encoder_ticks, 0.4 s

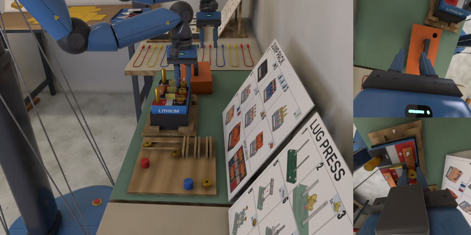R joints -23 21 79 0 -100 -61, 527 -29 117, 0 0 -100, 99 -11 0, 24. L joints 9 37 57 24 -98 81, 636 218 160, -2 -41 -91, -100 4 0, 40. Torso joints 843. Base. Camera 512 -1028 570, -1 86 -51, 100 -1 -4
1790,2289,2942,2048,911,1356,24,2155,2469,2695,2318,930,2970,40,843,0,0,2048

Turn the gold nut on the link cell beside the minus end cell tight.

1790,2286,2944,2050,913,1932,12,2155,2469,2696,2318,929,2970,40,843,0,0,2048
